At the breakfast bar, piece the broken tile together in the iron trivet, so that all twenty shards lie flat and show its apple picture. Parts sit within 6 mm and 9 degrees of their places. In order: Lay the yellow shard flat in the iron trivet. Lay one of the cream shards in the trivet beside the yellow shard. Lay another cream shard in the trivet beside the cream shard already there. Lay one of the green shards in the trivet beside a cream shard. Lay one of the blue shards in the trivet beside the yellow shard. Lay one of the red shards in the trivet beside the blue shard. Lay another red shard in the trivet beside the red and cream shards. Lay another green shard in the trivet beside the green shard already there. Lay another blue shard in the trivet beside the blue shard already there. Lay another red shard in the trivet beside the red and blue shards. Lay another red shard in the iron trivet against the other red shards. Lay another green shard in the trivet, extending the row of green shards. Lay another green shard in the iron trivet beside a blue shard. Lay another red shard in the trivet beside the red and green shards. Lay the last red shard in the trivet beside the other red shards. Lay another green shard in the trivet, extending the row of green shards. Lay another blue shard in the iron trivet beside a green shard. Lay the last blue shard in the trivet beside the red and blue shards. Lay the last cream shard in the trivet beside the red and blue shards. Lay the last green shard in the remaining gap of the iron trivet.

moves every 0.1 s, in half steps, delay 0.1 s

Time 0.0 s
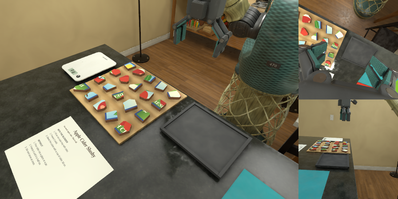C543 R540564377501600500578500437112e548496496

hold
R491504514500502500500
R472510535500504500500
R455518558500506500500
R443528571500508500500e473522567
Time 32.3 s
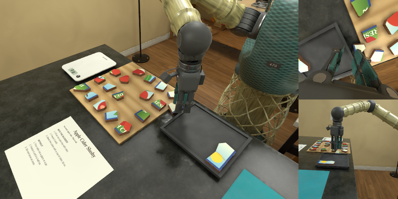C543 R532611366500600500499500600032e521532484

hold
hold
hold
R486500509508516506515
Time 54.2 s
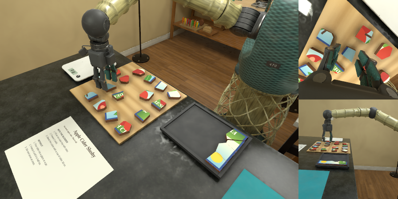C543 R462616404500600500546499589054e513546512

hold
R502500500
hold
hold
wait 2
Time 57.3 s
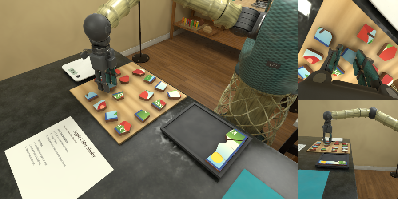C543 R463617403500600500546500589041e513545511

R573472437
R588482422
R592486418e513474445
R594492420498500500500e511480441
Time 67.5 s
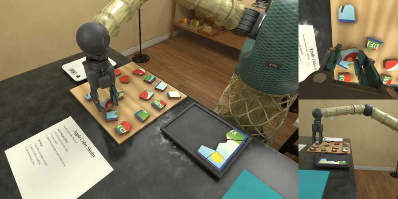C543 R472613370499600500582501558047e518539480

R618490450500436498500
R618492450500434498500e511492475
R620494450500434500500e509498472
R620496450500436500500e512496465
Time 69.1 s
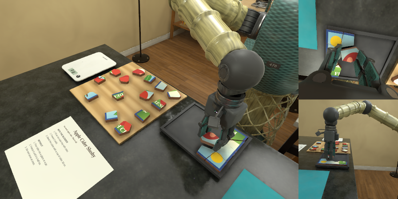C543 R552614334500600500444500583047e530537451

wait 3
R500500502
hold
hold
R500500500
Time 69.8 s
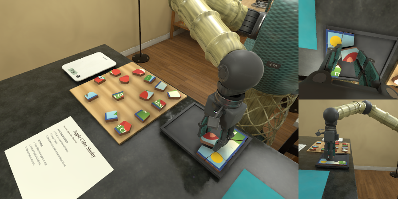C543 R551614335500600500444500583047e530537451

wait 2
R502502500
R502504500
R502508500
R502510500
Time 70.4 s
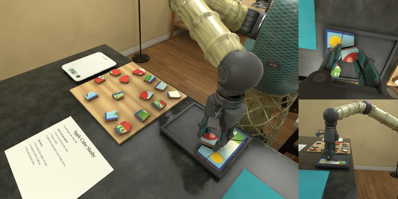C543 R552616335500600500444500583047e530537451

R502510500
R500510500
R502506496
R502502492
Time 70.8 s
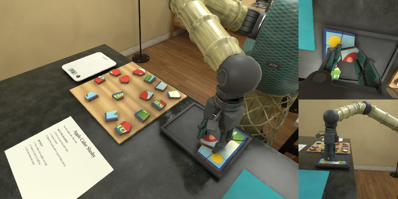C543 R552617334500600500444500583047e530538450

hold
hold
R500498500
hold
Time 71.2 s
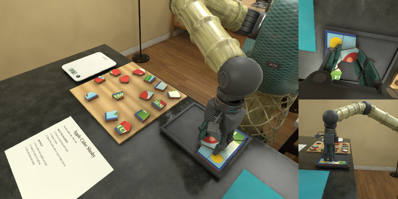C543 R552617334500600500444500583047e530538450

R502500500500500500510
R502500500500500500508
hold
hold
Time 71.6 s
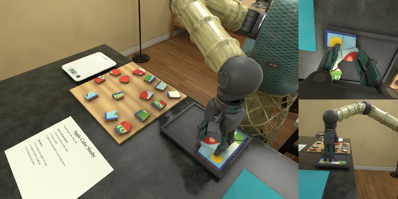C543 R552617334500600500444500583055e530538450

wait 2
R494484508500502500500
R487472523500506500500
R467472556498516500500e475488559
R448480586500526500500e462490590
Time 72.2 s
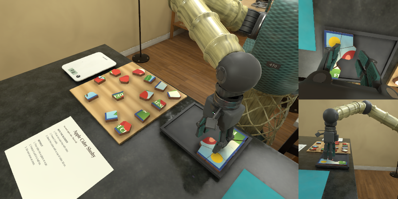C543 R550614337500600500447500585055e528536456

R435488603500532498500e461490606
R433494607500532500500e465494610
R435496607500532500500e469498612
R435496607502532500500e473502611
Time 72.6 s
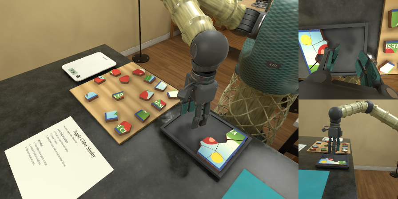C543 R537612359500600499467501595055e520534480

R435498607502532500500e477508609
R435500607502532500500e481512609
R433500607502532500500e485516611
R433498607502532500500e487522609
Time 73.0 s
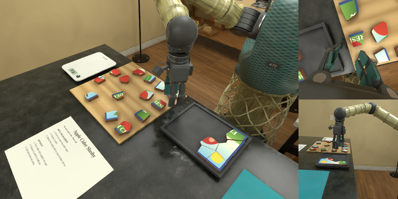C543 R521612386500600499494501600055e517537505

R435500605502532500500e491526609
R435502607502532500500e495530606
R433502607502534500500e499536606
R433502607502534500500e503542604
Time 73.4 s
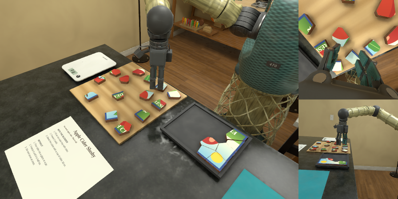C543 R509612406500600499515501599055e516544529

R433504605502532502500e505548600
R437506601502530502500
R452510578502524500500
R468514552502516500500
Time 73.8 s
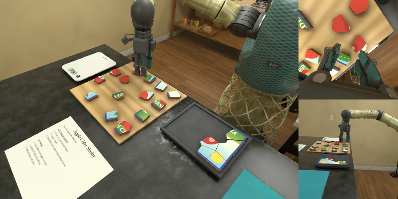C543 R495614430500600499539501592055e517554548

R483512525502508502500
R496508506
hold
hold
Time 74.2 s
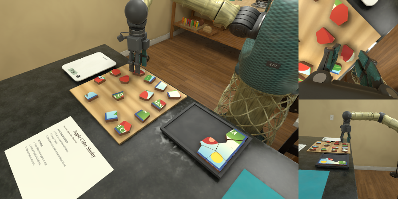C543 R493616433500600500542500591055e518557551

R500500500
hold
hold
hold
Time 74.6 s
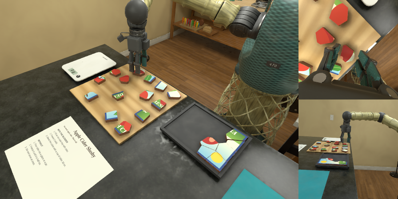C543 R493616434500600500542500591055e518557551

hold
hold
R502498498
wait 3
R504508500
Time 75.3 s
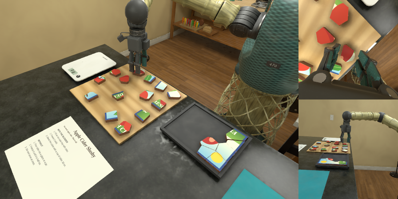C543 R493616433500600500542500591055e518556551

R504516500
R504518500
R502512500
R502506498
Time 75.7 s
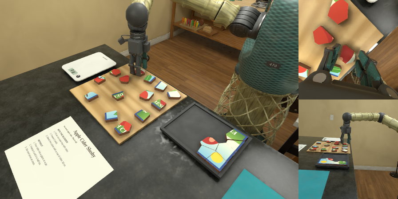C543 R494619433500600500542500591055e518557551

R502502498
hold
hold
R500498500500500500487
hold
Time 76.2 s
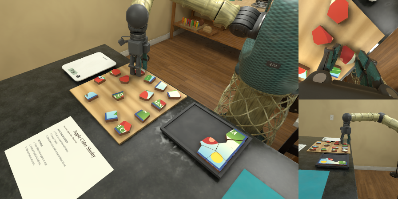C543 R493619433500600500542500591050e518557551

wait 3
R502498500500500500497
hold
R502498500500500500497
R502500498500500500497
R502496498
R506484494500504500500
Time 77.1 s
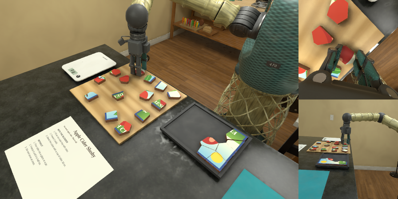C543 R493619433500600500542500591044e518557551

R513472485500508500500
R536468456500522500500e496472462
R561474425500536500500
R574482406500544500500
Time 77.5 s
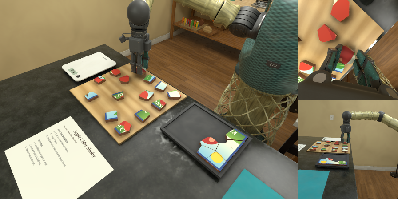C543 R498614427500600500553500585044e517551543

R578486402500548500500
R580490402498548500500e505440402
R578494402498548500500e509446399
R576496402498550498500e513450395
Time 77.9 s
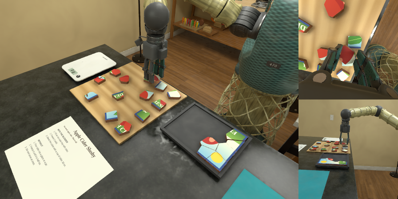C543 R514612406499600500579500561044e518537521

R577494400498550498500e519450393
R579494400498550498500e525450391
R577496400498550500500e531454390
R577498400498548500500e537458390
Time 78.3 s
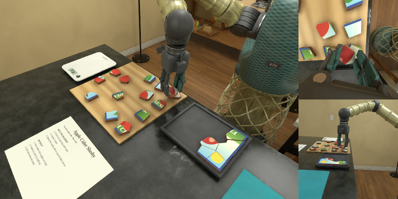C543 R532611381500600501597500524044e523526497

R577498400498548498500e541462390
R577496400498550498500e547466392
R578498402498550500500e551470392
R578502402498550500500e555476391
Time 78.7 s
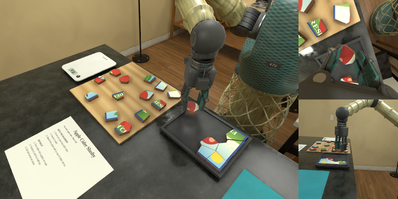C543 R546611362500600501600500492044e532518473

R574504406498546500500e557480397
R557510425498536500500e546490420
R536512452498524498500
R517510477498514498500
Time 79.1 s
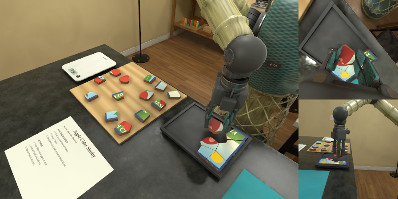C543 R560612344499600501593501462044e542516455

R504506492
R500502498
hold
hold
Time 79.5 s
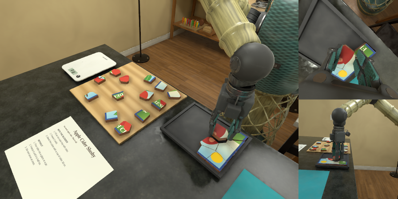C543 R561614342500600500591500459044e542516454

hold
R500500500
hold
R500500502
R500500502
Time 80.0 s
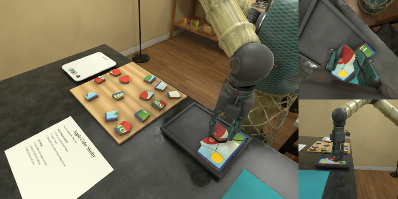C543 R561614342500600500591500459044e542516454

hold
R500500500
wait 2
R502502500
R502506500
R500510500
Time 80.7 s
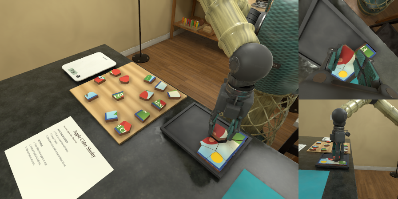C543 R561614343500600500591500459044e542516454

R500510500
R502510500
R502510500
R502508498
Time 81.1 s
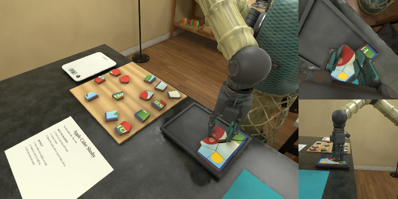C543 R561617343500600500591500459044e542516453

R504502494
R504500490
hold
R502500498
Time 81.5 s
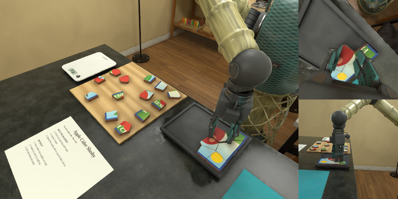C543 R561617341500600500591500459044e543517452

hold
hold
R500500500500500500508
hold
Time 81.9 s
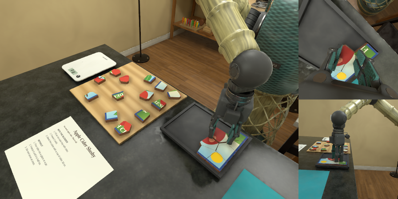C543 R561617341500600500591500459044e543517452

hold
hold
R502500500
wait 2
R500496500500500500504
R496484504
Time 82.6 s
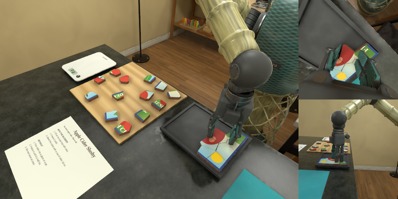C543 R561617341500600500591500459055e543517452

R484472511500506500500e495492520
R454472534500518500500e484490545
R423478558500528500500e473490569
R405488572500532500500e468492580
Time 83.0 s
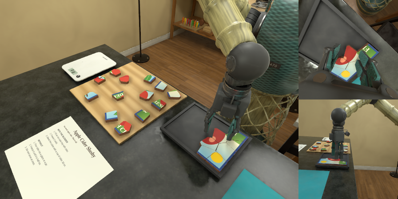C543 R554613346500600500587500451056e540515461

R401494577500534500500e470494581
R401498575502536500500e472498577
R401500575502536502500e475502575
R401504575500536502500e477504573
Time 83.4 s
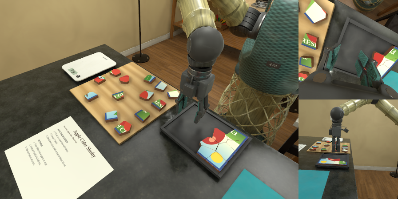C543 R531612365500600500569500428056e533514479

R407508572500534500500e479506567
R430512553502526500500e484508545
R457516532502516502500
R481514513
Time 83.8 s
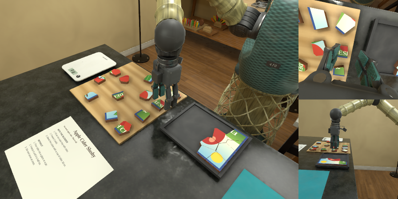C543 R516614377501600500555500416056e530516490

R496508502
R502504500500500500500
hold
hold
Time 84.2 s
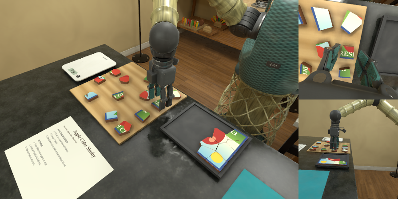C543 R515616378500600500553500415056e530517490

hold
hold
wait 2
R502498498
hold
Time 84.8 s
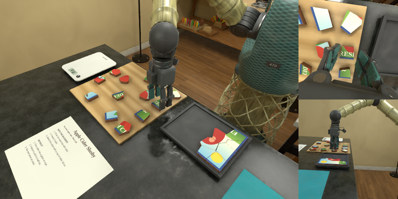C543 R515616378500600500553500415056e530516490

hold
hold
R500508500
R500516498500498500500
R500518498
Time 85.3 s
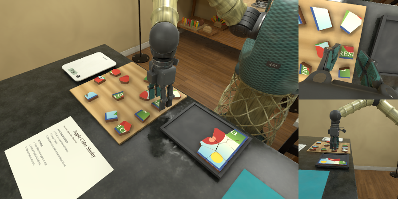C543 R515617378500600500553500415056e530517489

R500512498
R502506500
hold
hold
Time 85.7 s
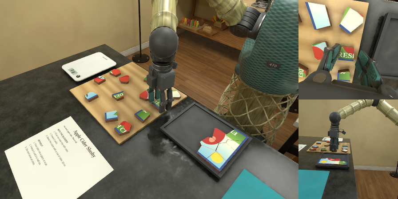C543 R515619378500600500554500416056e529517489

R500500500
hold
hold
R500500500500500500486
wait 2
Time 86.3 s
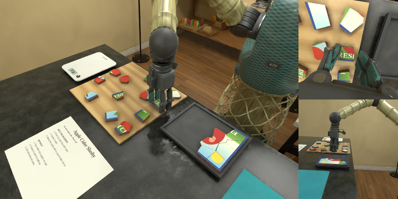C543 R515619378500600500554500416045e529518489

R502498500
hold
R502498500500500500496
hold
hold
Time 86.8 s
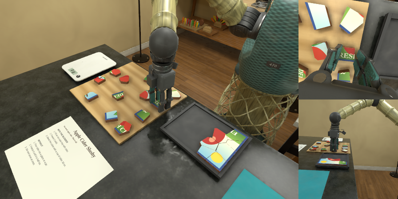C543 R515619378500600500554500416044e529518489

R504484498500494502500
R512470495500484502500
R528468489500458500500e496504502
R541474480500434500500e490514496
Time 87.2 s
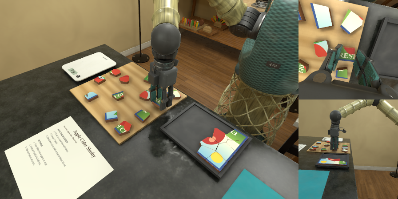C543 R518614376500600500566500425044e529517489

R545486476500424500500e490516490
R547492476500422500500e491518486
R549494478500422500500e491518484
R549492478500422500500e491516482
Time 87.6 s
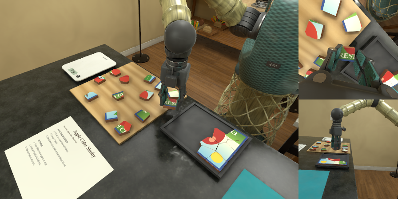C543 R527612371500600500597500474044e528520487

R547494478500422500500e491518480
R547498478500422500500e493518480
R547498478500422500500e495518478
R547496478500422500500e495518476
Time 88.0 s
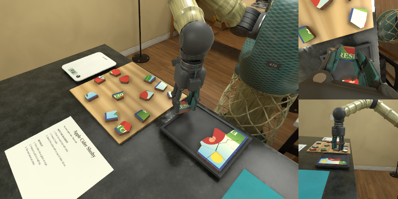C543 R537611366500600500595500532044e526524482

R547496478500422500500e495518474
R547498478500422500500e495518474
R547498478500422500500e497518472
R547498478500422500500e497518472
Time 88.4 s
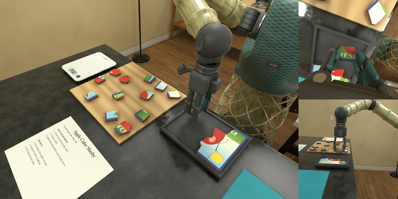C543 R548611360500600500555500584044e525528476

R547498478500422500500e499518470
R547500478500422500500e501518470
R547500478500422500500e501520468
R547500476500422500500e501520468
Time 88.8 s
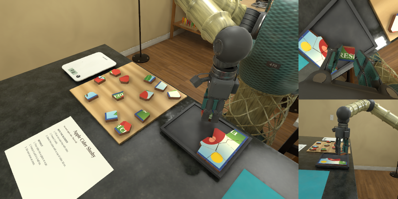C543 R557611356500600500507500600044e525532470

R547502476500422500500e500520466
R545506478500426500500e501520468
R537510484500440500500e501518474
R526514489500458500500
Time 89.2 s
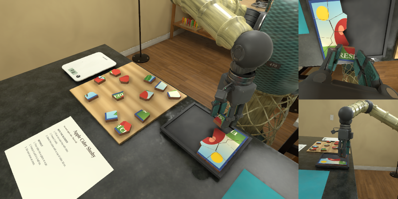C543 R566612351500600500455500589044e525536463

R514512493498478500500
R506508498498492500500
hold
R500500500
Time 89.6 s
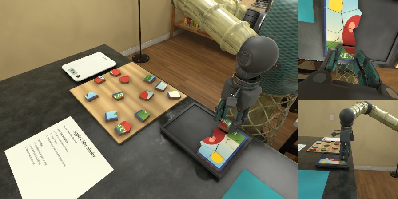C543 R568614350500600499446500584044e525537461

hold
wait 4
R500500502
hold
hold
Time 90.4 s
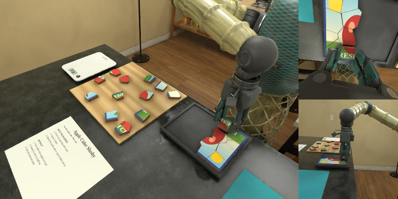C543 R568614351500600499446500584044e525537461

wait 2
R500502500
R500504500
R502508500
R502508500
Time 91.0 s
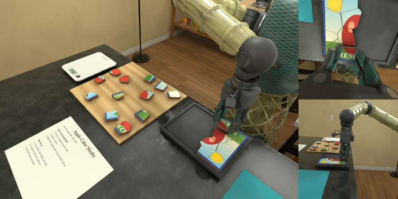C543 R568615351500600499446500584044e525537461

R502508498
R502506496
R502506496
R502506498
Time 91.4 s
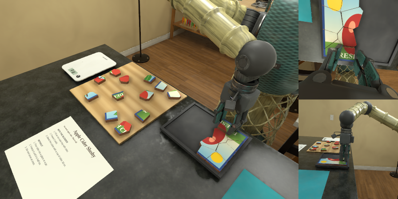C543 R568617350500600500446500584044e525538460

hold
hold
hold
R500500500500500500510
R500500500500500500508
